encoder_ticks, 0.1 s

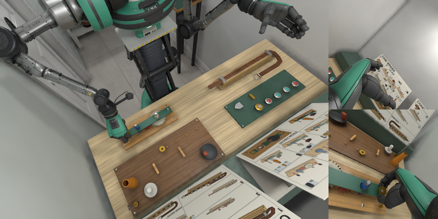R joints -45 98 8 124 26 -43 87, 377 -351 55, -2 1 -100, 98 -22 -2, 19, tips 14 28 124, 24 60 125, 6 64 125, -9 40 61, -21 39 55. L joints 3 -1 16 140 19 -55 74, 486 260 391, 80 -60 -5, -60 -80 -2, 96, tips 15 12 123, 21 -106 124, 4 -106 125, -13 -107 122, -28 -104 102. Torso joints 398. Base. Camera 684 -247 770, -40 14 -91, 51 86 -9
1535,3163,2135,3464,2346,1555,3037,19,14,28,124,24,60,125,6,64,125,-9,40,61,-21,39,55,2077,2034,2232,3643,2268,1422,2888,96,15,12,123,21,-106,124,4,-106,125,-13,-107,122,-28,-104,102,398,0,0,2048

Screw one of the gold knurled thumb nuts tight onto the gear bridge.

1468,3201,2195,3472,2339,1496,3149,3,18,50,117,22,50,122,5,52,120,-10,40,59,-21,40,54,2077,2034,2231,3644,2267,1422,2888,96,15,12,123,21,-106,124,4,-106,125,-13,-107,122,-28,-104,102,398,0,0,2048
